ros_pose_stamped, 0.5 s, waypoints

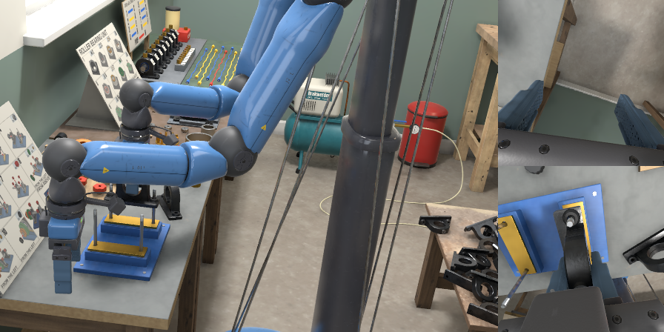R 437 32 128, 0 0 -100, -17 -99 0, 27. L 532 398 130, 0 0 -100, 0 100 0, 94. Base. Camera 354 1441 832, -12 -90 -41, -99 9 9
right_pose: {position: {x: 0.4365, y: 0.0317, z: 0.1277}, orientation: {x: 0.996, y: -0.086, z: 0.000, w: 0.000}}
right_gripper: {position: 0.0274}
left_pose: {position: {x: 0.5315, y: 0.3981, z: 0.1302}, orientation: {x: 0.000, y: -1.000, z: 0.000, w: 0.000}}
left_gripper: {position: 0.0940}
base: {forward: 0.0000, left: 0.0000, turn_left: 0.000}

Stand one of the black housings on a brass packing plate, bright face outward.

right_pose: {position: {x: 0.4358, y: 0.0320, z: 0.0769}, orientation: {x: 0.996, y: -0.086, z: 0.000, w: 0.000}}
right_gripper: {position: 0.0414}
left_pose: {position: {x: 0.5311, y: 0.3980, z: 0.1304}, orientation: {x: 0.000, y: -1.000, z: 0.000, w: 0.000}}
base: {forward: -0.0002, left: -0.0001, turn_left: 0.000}
